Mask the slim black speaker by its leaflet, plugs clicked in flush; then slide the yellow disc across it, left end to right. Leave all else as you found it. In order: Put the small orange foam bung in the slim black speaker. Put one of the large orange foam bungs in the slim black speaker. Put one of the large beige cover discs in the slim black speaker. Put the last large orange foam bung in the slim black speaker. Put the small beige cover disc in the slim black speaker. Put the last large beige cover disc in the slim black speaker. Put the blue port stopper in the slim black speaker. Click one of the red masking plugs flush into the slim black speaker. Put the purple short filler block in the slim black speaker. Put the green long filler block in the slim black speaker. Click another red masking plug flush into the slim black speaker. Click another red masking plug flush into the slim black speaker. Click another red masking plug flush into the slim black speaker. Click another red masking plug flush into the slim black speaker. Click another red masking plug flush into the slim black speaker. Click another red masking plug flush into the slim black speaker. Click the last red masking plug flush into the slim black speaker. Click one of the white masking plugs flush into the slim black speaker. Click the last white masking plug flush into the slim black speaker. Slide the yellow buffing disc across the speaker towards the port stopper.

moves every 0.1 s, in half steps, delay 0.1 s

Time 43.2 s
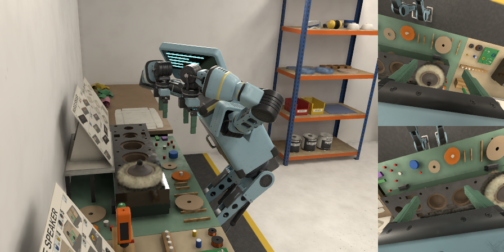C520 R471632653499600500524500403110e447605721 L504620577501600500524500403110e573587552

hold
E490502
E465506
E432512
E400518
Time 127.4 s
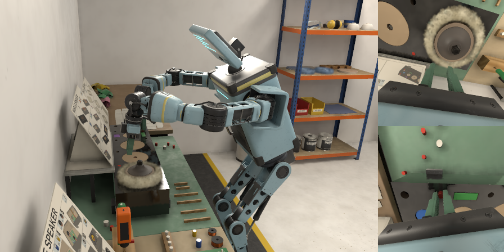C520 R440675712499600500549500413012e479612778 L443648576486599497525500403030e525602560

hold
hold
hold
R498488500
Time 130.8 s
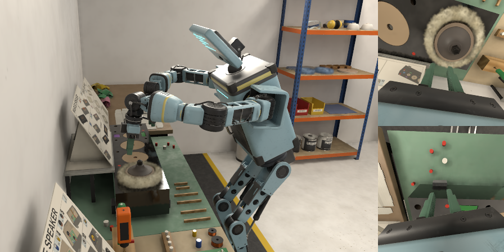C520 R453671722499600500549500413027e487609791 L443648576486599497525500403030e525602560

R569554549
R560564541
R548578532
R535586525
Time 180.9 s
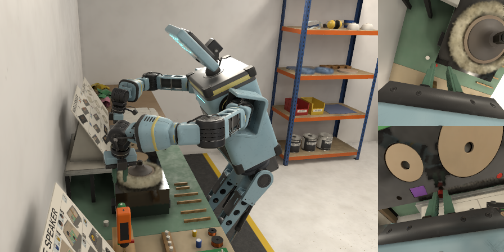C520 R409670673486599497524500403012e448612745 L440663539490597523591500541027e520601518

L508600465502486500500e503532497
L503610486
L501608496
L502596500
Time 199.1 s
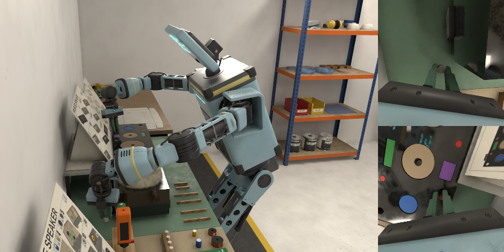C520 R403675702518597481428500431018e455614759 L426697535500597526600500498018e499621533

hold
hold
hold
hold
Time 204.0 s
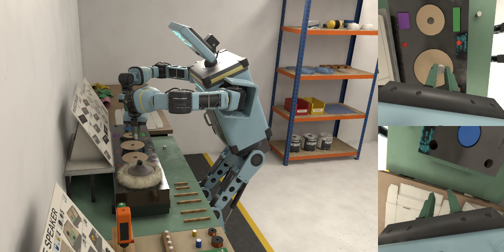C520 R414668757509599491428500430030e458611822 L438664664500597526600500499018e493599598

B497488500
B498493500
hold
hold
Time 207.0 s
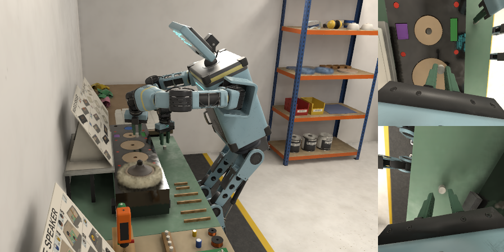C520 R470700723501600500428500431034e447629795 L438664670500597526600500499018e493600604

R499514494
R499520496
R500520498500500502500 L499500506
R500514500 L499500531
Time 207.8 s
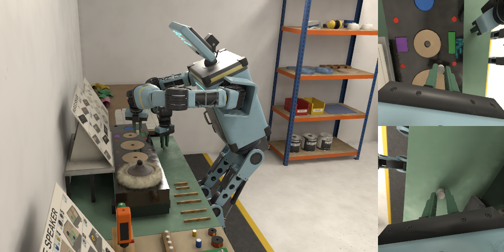C520 R470705721500600500428500430019e448632793 L437664681501597526600500499018e488600611

R513466505 L493498597e465494570
R537474517 L494500595e466500574
R561490529 L493500597e469502579
R566498532 L493498597e475502578
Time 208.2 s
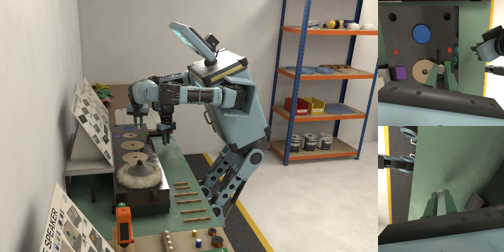C520 R474700723500600500428500430018e447630794 L435664702501597525600500499018e480599627

R559500527 L493500597e478504583
R536502515 L492504595e481510586
R513502505 L493510589502500500500e487512581
L495520565
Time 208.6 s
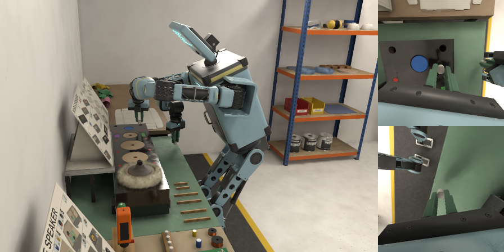C520 R486700729500600500428500430018e448633795 L434665723501597525600499499018e474600645

R500500500 L497530536
L499520514
hold
hold
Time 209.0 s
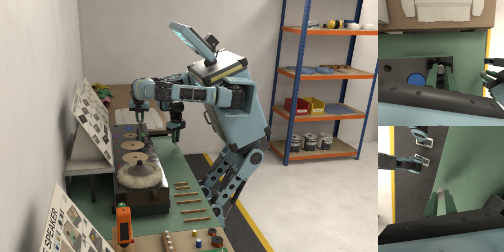C520 R486700729500600500428500430018e448633795 L433669733501597526600500499018e473604655

hold
hold
L501506502
L502512507
L502512507
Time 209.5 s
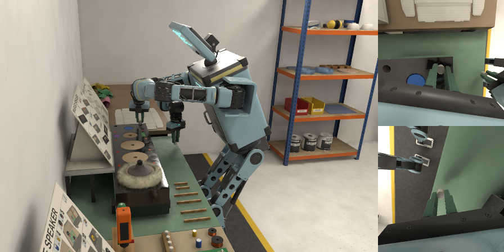C520 R486700729500600500428500430018e448633795 L433670733501597526600500499018e473604655

L501512502
L500516500
L500518500
L500512500
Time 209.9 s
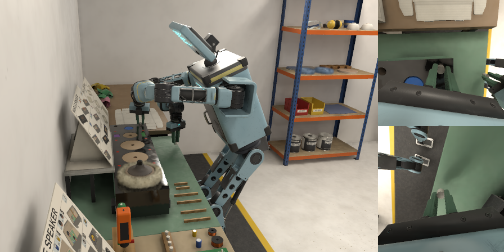C520 R486700729500600500428500430018e448633795 L434673734501597526600500499018e473606655

hold
hold
hold
L500502498500500500512
hold
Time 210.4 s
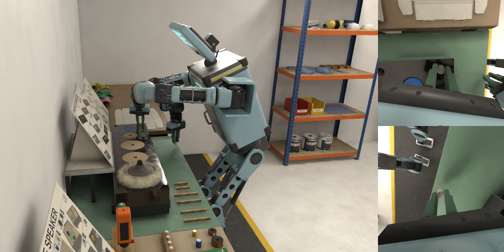C520 R486700729500600500428500430018e448633795 L433674734501597526600500499018e473606655

hold
L504502501
L503494505
L504476511
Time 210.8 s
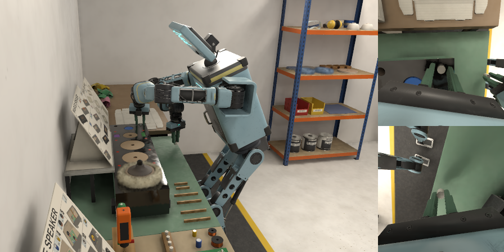C520 R486700729500600500428500430018e448633795 L433674734500596526600500499030e473606655

L502468511500500500470
L501482506
hold
hold
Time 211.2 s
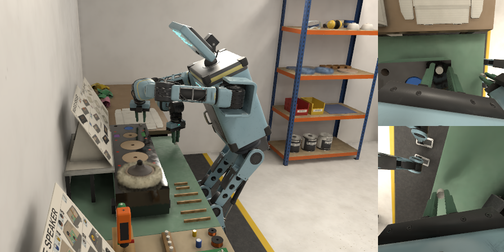C520 R486700729500600500428500430018e448633795 L434670736501597526600500499030e473604656

hold
hold
hold
hold
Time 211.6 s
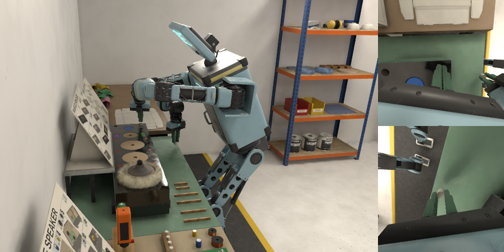C520 R486700729500600500428500430018e448633795 L434670736501597526600500499000e473604657

L500508500
L500520500
L500528500
L500528500
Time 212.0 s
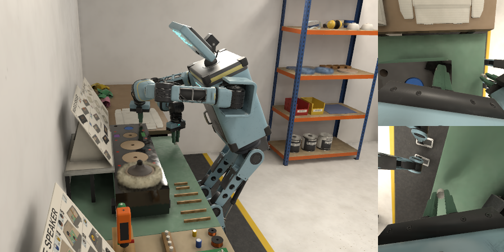C520 R486700729500600500428500430018e448633795 L434672736501597526600500499000e473606657

L500528498
L500530498e499510506
L500524500
hold
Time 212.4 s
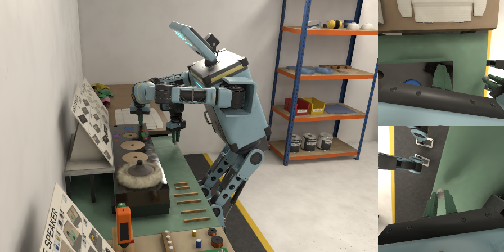C520 R486700729500600500428500430018e448633795 L434674736500596527600500499000e473607657

L500510500498502500530
L500484500
L506472499
L504474499
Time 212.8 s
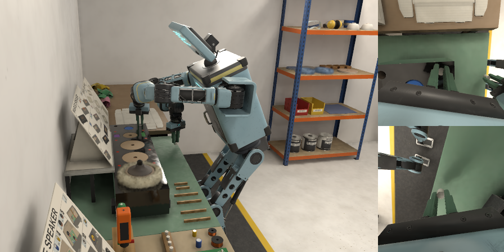C520 R485700729500600500428500430018e448633795 L433674736501597526600499498020e473606657

hold
hold
hold
hold
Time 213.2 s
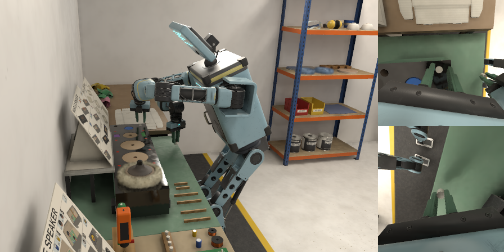C520 R486700729500600500428500430018e448633795 L434670736501597526600500498030e473605657

hold
L504484468500498502500
L508470434498496501500e508464434
L511466410496496499500
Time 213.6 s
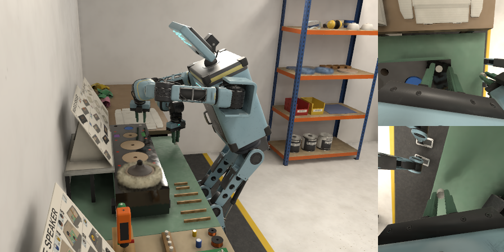C520 R486700729500600500428500430018e448633795 L434669733500597526600500499030e473604654

R498496500 L516472399496496499540
R488470499 L515478393496496499540
R474442498 L515478393496496499540e530476410
R455428498 L515480393494496499540e535478416
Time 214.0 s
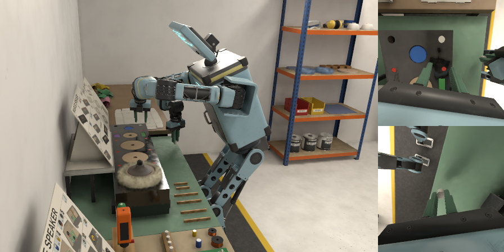C520 R485697729500600500428500430018e448631796 L437663712499597523600501502050e477597634

R439424498 L516480391494496499500e541482415
R429426497 L516482391494496499500e544486420
R424432498 L516484391496496499500e549486423
R418438497 L516484391496496499500
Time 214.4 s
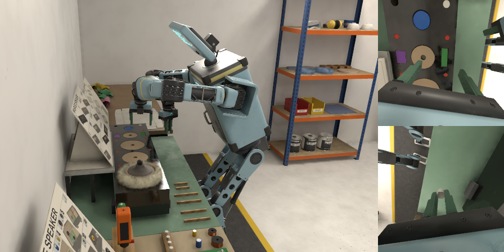C520 R472681728500600500428500430018e447619801 L441658688498598520600501505090e486593616

R415444496 L516484391494496499500
R412454497 L515486393494496499500
R406462496 L514486390494496499500e557494444
R402476495e498482500 L514486390494496499500e560494448
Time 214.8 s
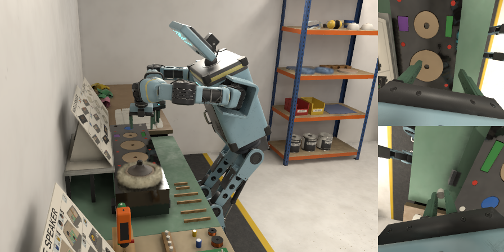C520 R454669728500600501428500430018e447611804 L444655665498599517600501508090e498592600

R398488496e496488491 L516488391494496499500e559500450
R398494496e495496485 L516488391494494499500e560504455
R398498496e493500476 L516488391494494499500e559504461
R398500496e492500471 L514488390496496499500e556504464
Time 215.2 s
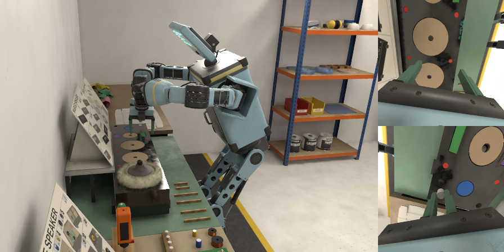C520 R432665727500600501428501430018e446608802 L448652641498599513599500511090e512591589

R398502496498500501500e492502465 L516492391496496499500e553508469
R398504496e491502459 L516490389494496499500e549508475
R402512495e491504451 L516490391494496499500e546506478
R427524497 L516494391494494499500e542510481
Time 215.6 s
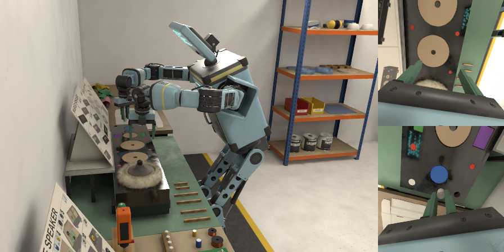C520 R409665726500600500428500430018e445608795 L451649617498599510599500514090e524593582

R455528498 L516492389494494499500e536504486
R480522499 L516494389494496499500
L516492391494496499500
L518494391494496499500
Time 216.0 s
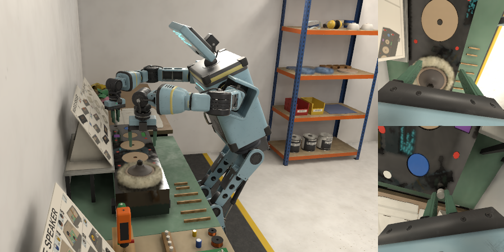C520 R398670725500600500428500430018e444611788 L455648593499600507598500518090e532594579

L516498391494496499500
L516506391494496499500
L515516393494496499500e502506500
L516534397494496499500e496506501
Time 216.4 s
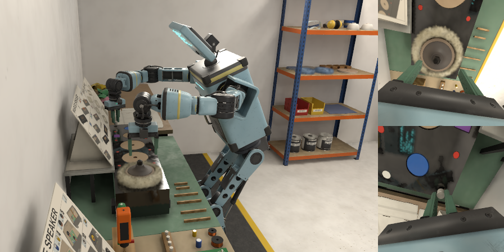C520 R398670725499600500428500430018e444611788 L459648569499600504598500521090e535597578

L514548407494496499500
L511558427
L506554448496498501500
L502534474
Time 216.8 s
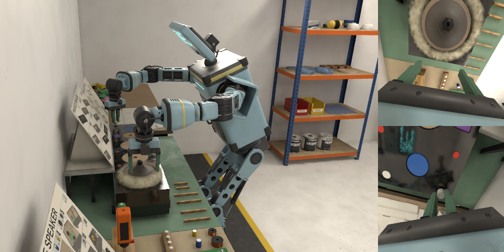C520 R398670725499600500428500430018e444611788 L462657549500600501597500524090e533600578

hold
hold
hold
R498508500
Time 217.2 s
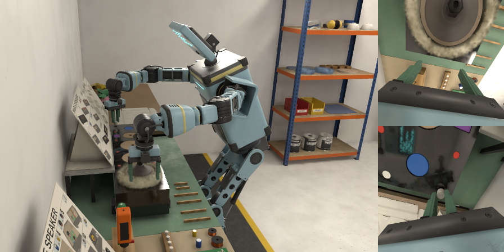C520 R398670725499600500428500430018e444611788 L462661546500600500597501524090e532601578

R496514499
R496516499
R498512500 L500500500
R500516500
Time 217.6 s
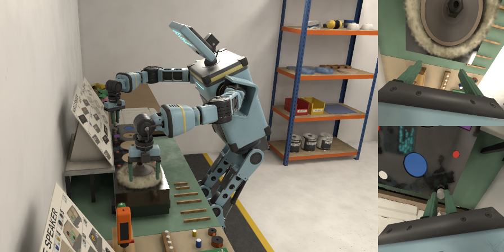C520 R398673725499600500428500430018e444612787 L462661546499600500597501524090e532601578

R500520500
R500518502
hold
hold
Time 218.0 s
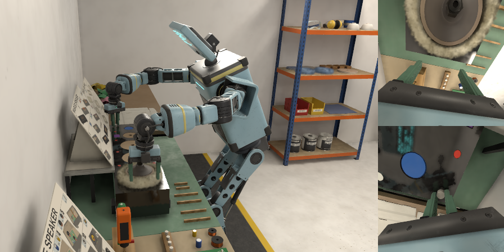C520 R398676725499600500428500430018e444614787 L462661546499600500597501524090e532601578

hold
R500500502500500500512
hold
hold
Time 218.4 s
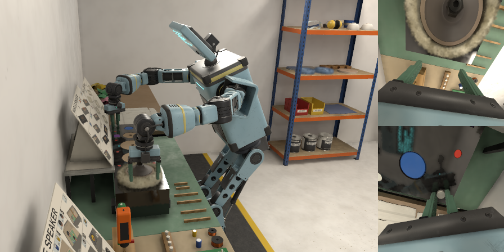C520 R398676725500600500428500430028e444614787 L462661546499600500597501524090e532601578

hold
R500496498
R500480498
R500468498
